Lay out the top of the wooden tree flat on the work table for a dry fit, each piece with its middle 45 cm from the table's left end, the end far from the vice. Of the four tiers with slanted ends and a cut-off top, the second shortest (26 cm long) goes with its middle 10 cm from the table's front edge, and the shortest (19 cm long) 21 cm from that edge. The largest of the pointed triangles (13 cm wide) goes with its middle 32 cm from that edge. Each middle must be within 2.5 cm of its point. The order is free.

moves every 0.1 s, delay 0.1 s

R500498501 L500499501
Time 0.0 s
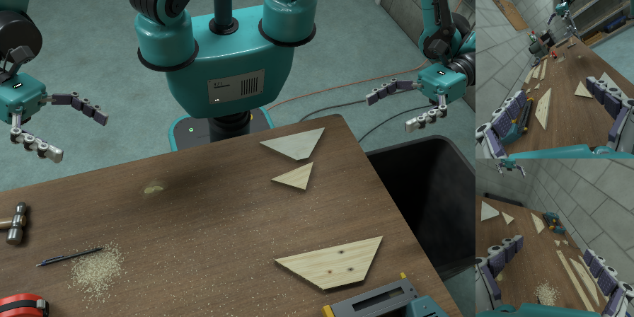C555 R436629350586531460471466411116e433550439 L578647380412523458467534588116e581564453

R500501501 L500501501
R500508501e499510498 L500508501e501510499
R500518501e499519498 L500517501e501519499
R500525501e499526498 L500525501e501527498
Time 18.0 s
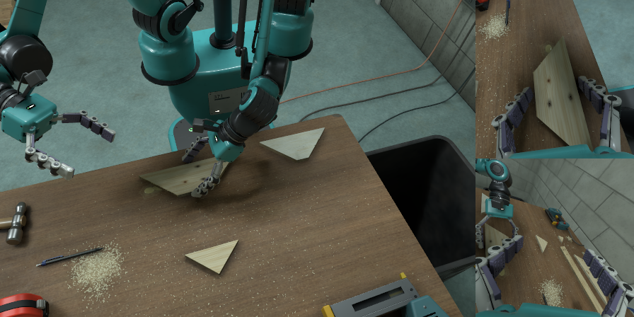C555 R436641350586531460471466411116e433562439 L474697374439576481471500596094e526572441

hold
hold
L503486501
L507473503
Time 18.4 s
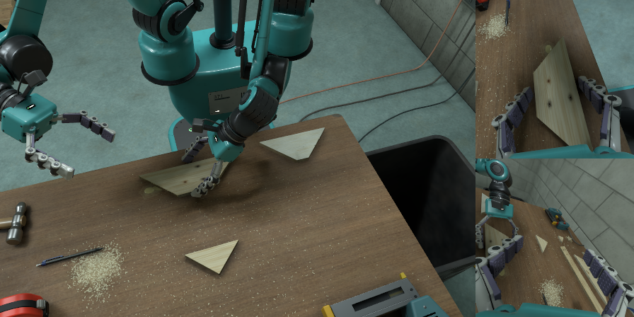C555 R436641350586531460471466411116e433562439 L474696374439577481471500596094e527571442

L520464508
L534465513500500500500
L547472517
L555481520500501499503
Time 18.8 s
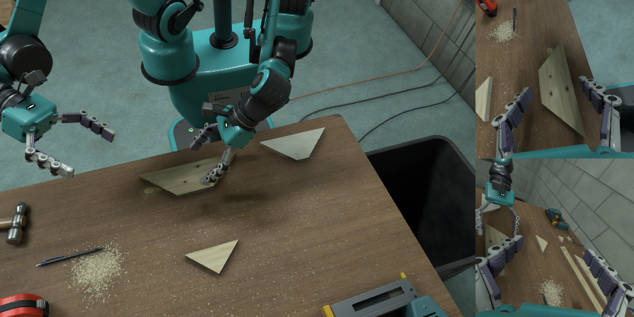C555 R436641350587530460471466411116e433562439 L484684377439577481471500596094e533564455

L559489521
L560494522500501499507
L560497522
L560500522501500499500
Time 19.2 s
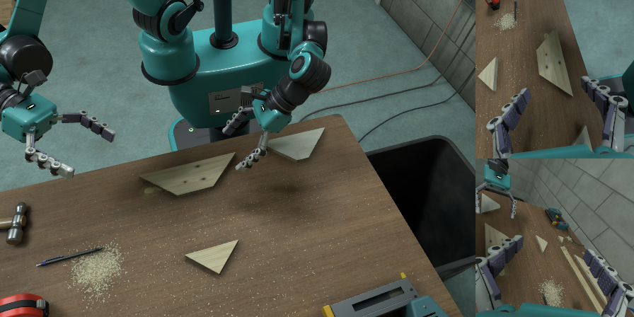C555 R436641350587530460471466411116e433562439 L505681385439577482472500596101e540561463

L561503522501500498500
L560505522501501498500
L557507521
L553509520
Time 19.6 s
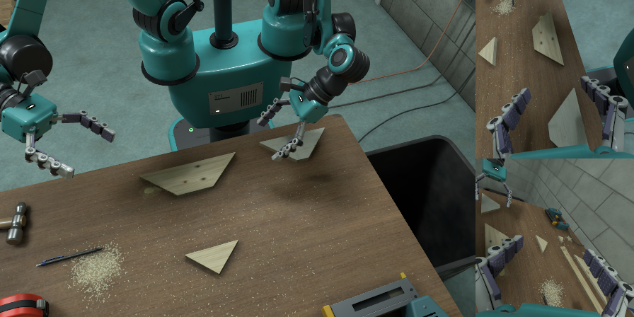C555 R436641350586530460471466411116e432562439 L526683392440578482472500596101e546560464

L544510516
L534510512
L520508508
hold
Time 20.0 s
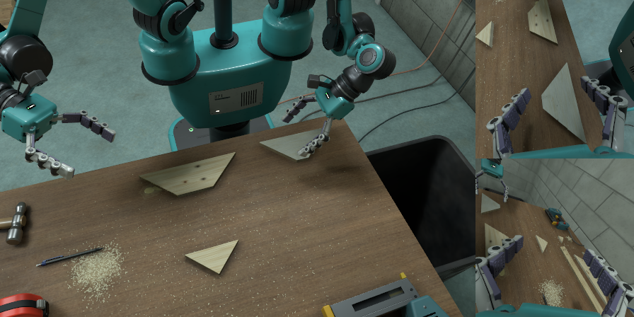C555 R436641350586531460471466411116e433562439 L539686397440578483472500596101e551562462

L503501502
L501500501500500499500
hold
hold
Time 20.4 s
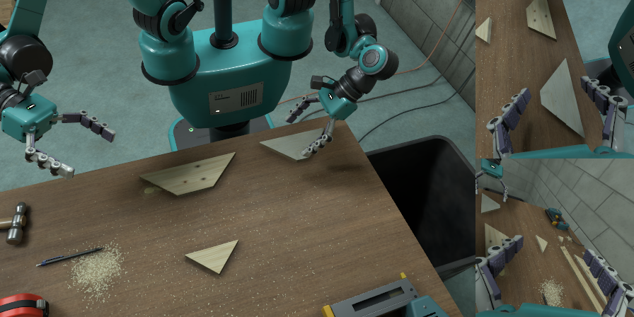C555 R436641350586531460471466411116e433562439 L539687397441579483472500596101e552562461

hold
L502506501
L503513501
L504517501
L504517501
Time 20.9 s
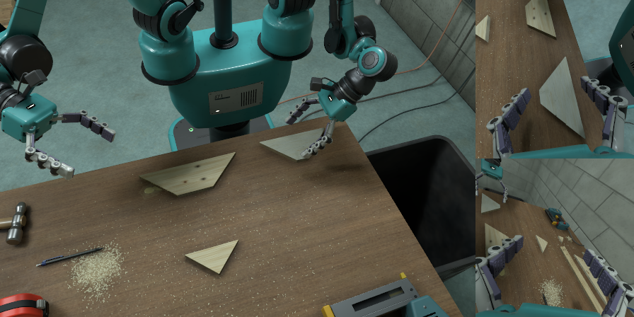C555 R436641350586531460471466411116e433562439 L540690397441579483472500596101e554564457

L503514501
L501510501
L501506501500500499503
hold
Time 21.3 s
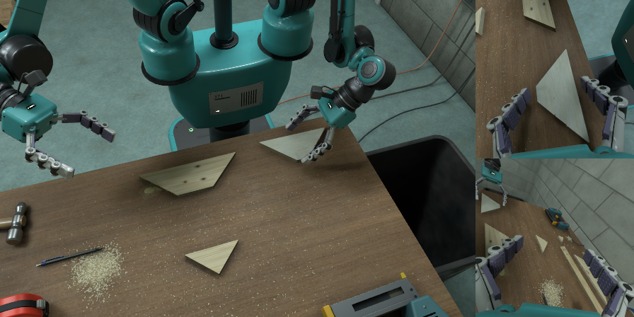C555 R436641350586531460471466411116e433562439 L541696397441579483472500596101e557567452

L501501501500500500503
hold
L500499501500500500467
L500498501
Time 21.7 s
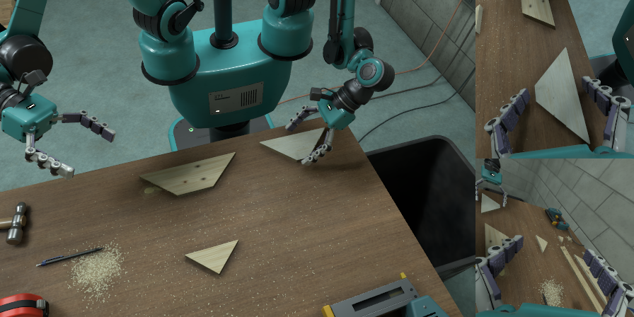C555 R436641350586531460471466411116e433562439 L541696397441579483472500596101e557567452

hold
hold
L500495501
L500487501
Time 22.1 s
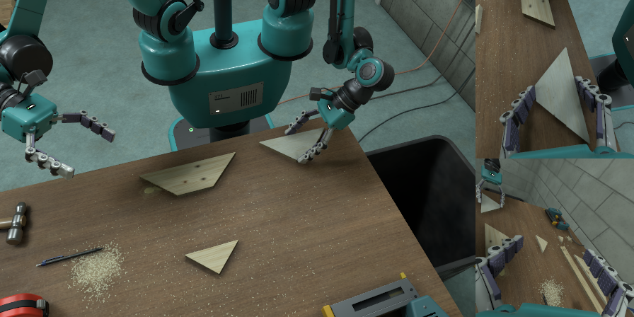C555 R436641350586531460471466411116e433562439 L541696397441579483472500596081e557567452

L500478501
L500471501
L500474501
L500483501
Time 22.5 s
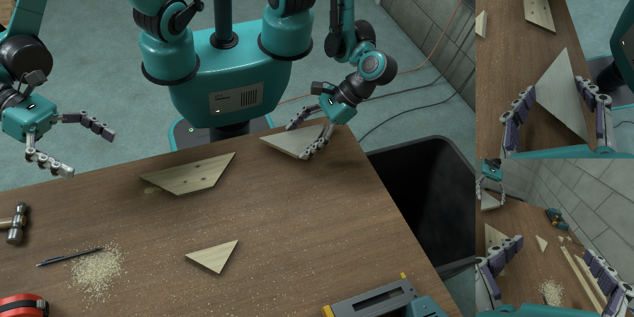C555 R436641350586530460471466411116e433562439 L541689397441579483472500596081e552562461

L501493501
hold
hold
hold
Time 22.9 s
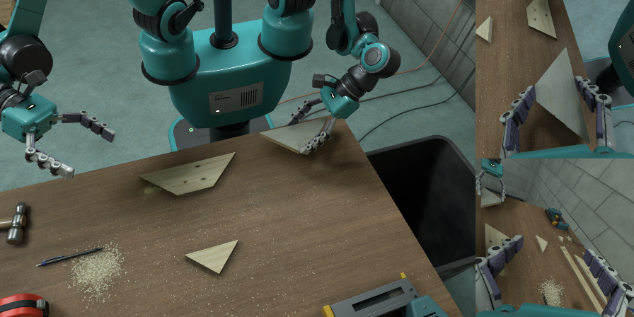C555 R436641350586531460471466411116e433562439 L541686397441579483472500596081e551562463

L489497492
L477496482
L464494470
L456494464
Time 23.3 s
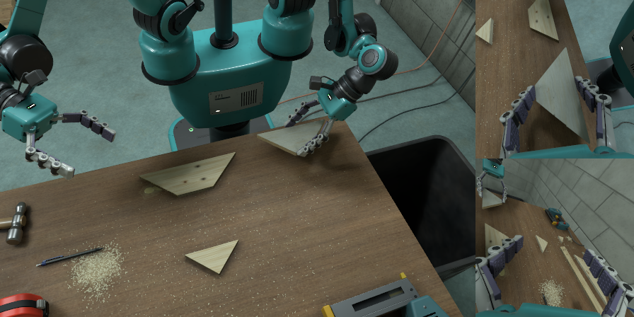C555 R436641350586531460471466411116e433562439 L536686393441579483472500596081e549562461

L452493460
L450494459499499501500
L449495458
L449496458
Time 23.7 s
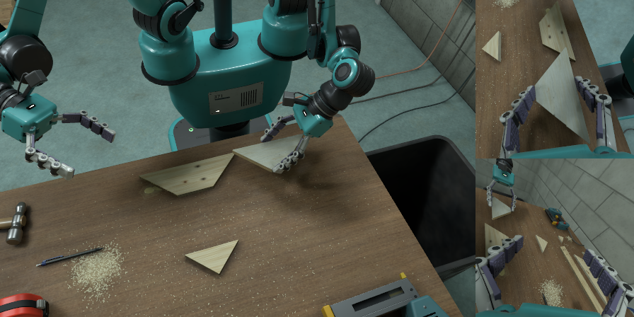C555 R436641350586531460471466411116e433562439 L519684379442579483472500596081e543564455

L449497457499499501500
L449498457
L449500458
L451502460499499501500
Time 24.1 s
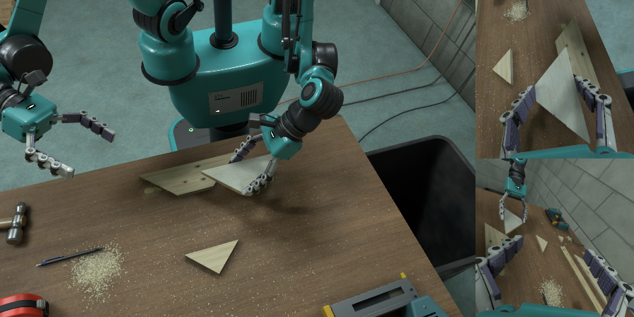C555 R436641350586531460471466411116e433562439 L500684363442579483472500596081e537568447

L455506464
L461511469
L472518477
L483523485
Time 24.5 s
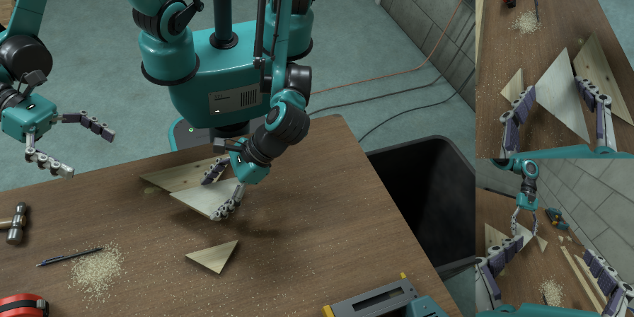C555 R436641350586531460471466411116e433562439 L484687350441579482471500596081e531574437

L492523493
L497519498
L500511500
L501505501
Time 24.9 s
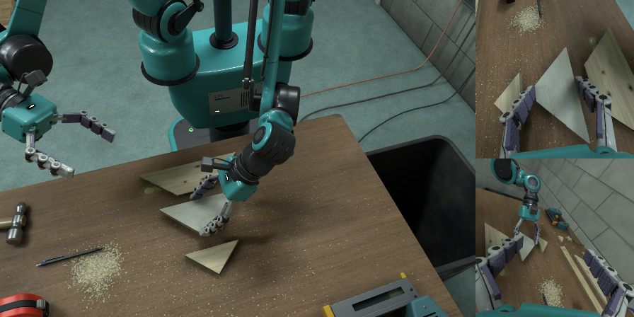C555 R436641350586531460471466411116e433562439 L481695347441579482471500596081e529579431

L501501501
hold
hold
L500499501500500500512
hold
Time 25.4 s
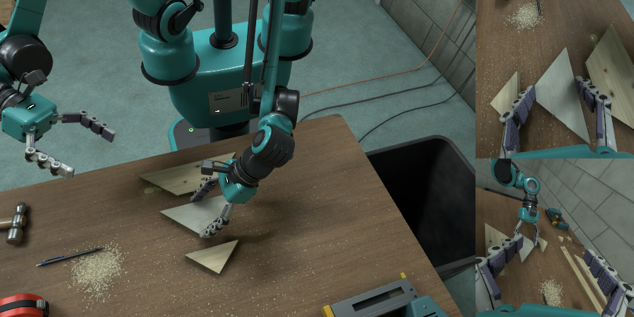C555 R436641350586531460471466411116e433562439 L481696347441579482471500596081e530579431

hold
hold
hold
hold
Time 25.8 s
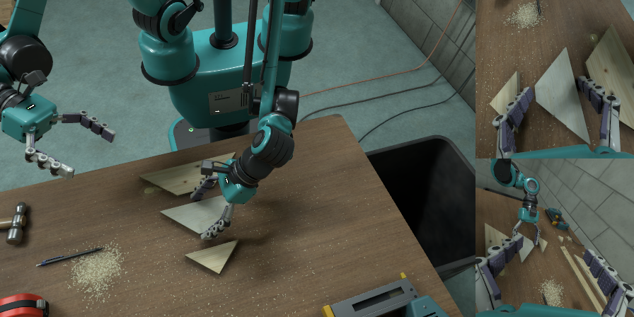C555 R436641350586531460471466411116e433562439 L481697347441579482471500596093e529579431

L501492501
L502481501
L506468503
L510457504
L516452506500500500523
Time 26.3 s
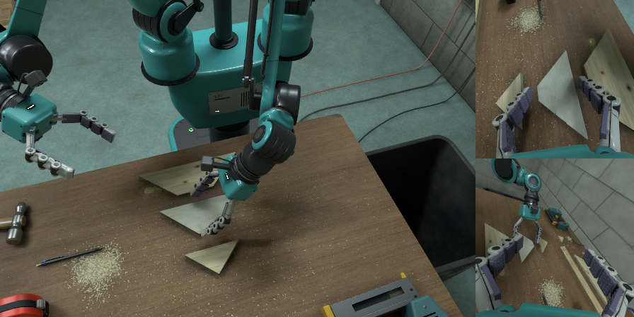C555 R436641350586530460471466411116e433562439 L482689347441579482471500596093e531574437

L521452507
L524457508
L524465508
L519475507
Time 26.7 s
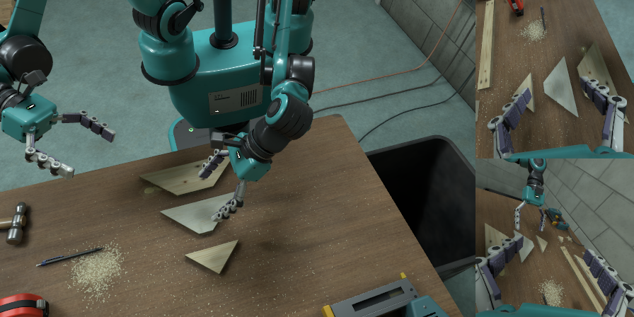C555 R436641350587530460471466411116e433562439 L489673349441579482471500596116e535567448

hold
hold
hold
hold
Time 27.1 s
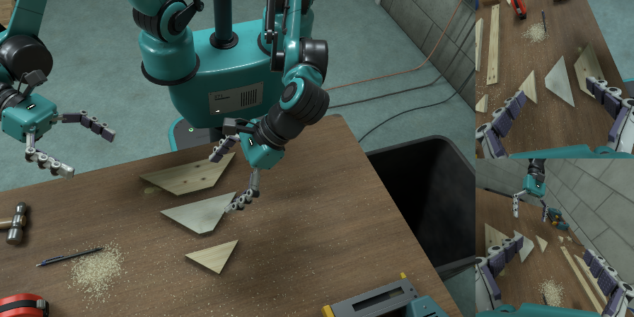C555 R436641350586530460471466411116e433562439 L493669351441579482471500596116e536566450

L501498501
hold
hold
hold
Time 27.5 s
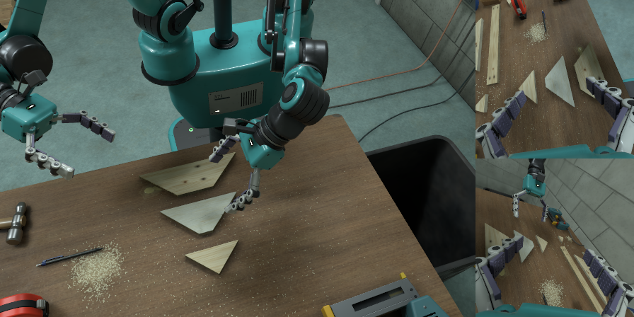C555 R436641350586531460471466411116e433562439 L493669351441579482471500596116e536566450

hold
hold
hold
hold
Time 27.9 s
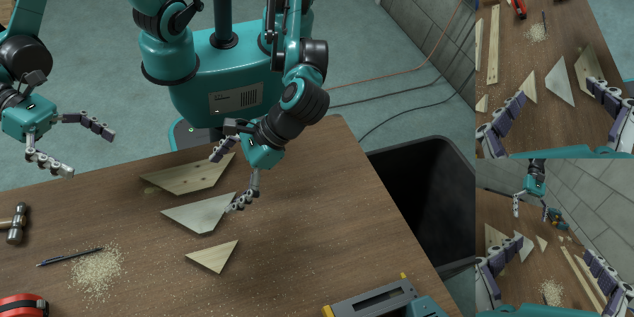C555 R436641350586531460471466411116e433562439 L493669351441579482471500596116e536566450

done
